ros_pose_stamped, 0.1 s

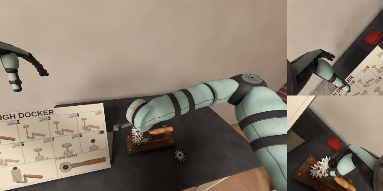R 466 -35 154, -1 1 -100, 100 -7 -1, 31, tips 13 18 105, 20 61 105, 5 61 105. L 489 275 397, 0 0 -100, -100 0 0, 81, tips 13 10 103, 18 -89 104, 3 -90 105. Base. Camera 185 -13 531, 81 -13 -58, -14 -99 3
right_pose: {position: {x: 0.4665, y: -0.0346, z: 0.1543}, orientation: {x: -0.730, y: -0.684, z: 0.002, w: 0.008}}
right_gripper: {position: 0.0306}
right_thumb: {thumb_x: 0.0130, thumb_y: 0.0177, thumb_z: 0.1046}
right_index: {index_x: 0.0199, index_y: 0.0606, index_z: 0.1052}
right_middle: {middle_x: 0.0054, middle_y: 0.0613, middle_z: 0.1055}
left_pose: {position: {x: 0.4893, y: 0.2748, z: 0.3965}, orientation: {x: 0.708, y: -0.706, z: 0.000, w: 0.001}}
left_gripper: {position: 0.0806}
left_thumb: {thumb_x: 0.0127, thumb_y: 0.0103, thumb_z: 0.1033}
left_index: {index_x: 0.0178, index_y: -0.0890, index_z: 0.1043}
left_middle: {middle_x: 0.0035, middle_y: -0.0895, middle_z: 0.1052}
base: {forward: 0.0000, left: 0.0000, turn_left: 0.000}

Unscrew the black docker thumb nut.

right_pose: {position: {x: 0.4676, y: -0.0346, z: 0.1559}, orientation: {x: -0.863, y: -0.506, z: 0.001, w: 0.002}}
right_gripper: {position: 0.0274}
right_thumb: {thumb_x: 0.0130, thumb_y: 0.0207, thumb_z: 0.1046}
right_index: {index_x: 0.0199, index_y: 0.0586, index_z: 0.1052}
right_middle: {middle_x: 0.0054, middle_y: 0.0583, middle_z: 0.1055}
left_pose: {position: {x: 0.4892, y: 0.2756, z: 0.3964}, orientation: {x: 0.708, y: -0.706, z: 0.000, w: 0.001}}
base: {forward: -0.0001, left: 0.0000, turn_left: 0.000}
